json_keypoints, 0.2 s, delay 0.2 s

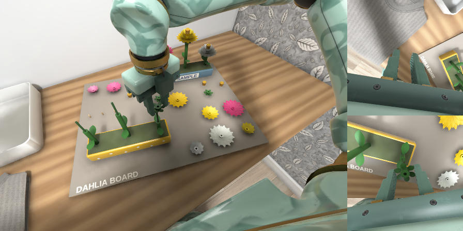R 428 -88 941, 0 -1 -100, 35 -94 1, 34. L 380 343 1030, 0 0 -100, 61 -79 0, 21. Base. Head -24 54. Camera 195 -29 1226, 54 -24 -81, -41 -91 0
{"right": {"points": [428.5, -87.3, 1061.5, 418.9, -63.1, 941.2, 437.6, -113.8, 941.7]}, "left": {"points": [379.9, 343.2, 1150.5, 392.7, 326.8, 1030.5, 367.6, 359.6, 1030.4]}, "base": [0.0, 0.0, 0.000], "head": [-0.419, 0.942]}

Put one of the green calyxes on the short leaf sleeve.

{"right": {"points": [428.4, -82.9, 1057.0, 418.9, -59.1, 937.0, 437.2, -107.1, 937.0]}, "left": {"points": [379.8, 342.6, 1150.8, 392.7, 326.1, 1030.9, 367.6, 358.9, 1030.8]}, "base": [0.1, 0.1, 0.000], "head": [-0.416, 0.941]}
